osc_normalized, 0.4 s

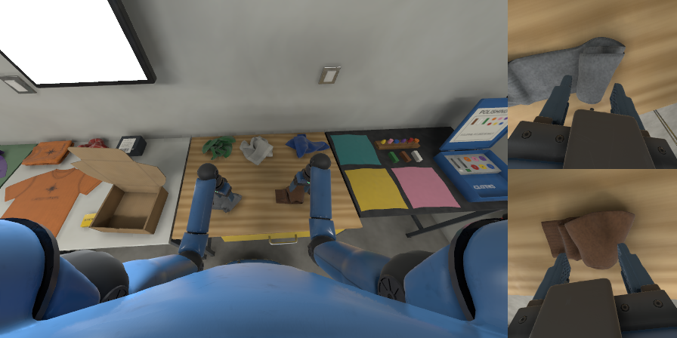R 495 -224 881, -1 17 -98, 6 -98 -17, 68. L 454 137 877, 1 -17 -98, -39 -91 16, 56. Base. Head 0 56. Camera 101 0 1642, 56 0 -83, 0 -100 0

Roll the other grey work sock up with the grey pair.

[0.000, 0.000, 0.000, 0.000, 0.000, 0.000, -0.45, -0.028, -0.086, -0.020, 0.414, -0.063, -0.024, -0.29, 0.000, 0.000, 0.000, 0.000, 0.000]
